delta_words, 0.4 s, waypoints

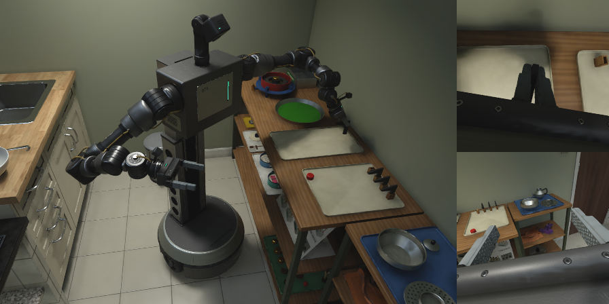R -89 733 799, 98 7 -17, -16 -14 -98, 110. L 647 907 1423, 65 76 -5, -8 0 -100, 8. Base. Camera 1061, 2 62 79, 100 -2 0

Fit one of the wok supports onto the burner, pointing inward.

R left 1 L left 56 up 8 away 146 cw 9 close 8 B500500500
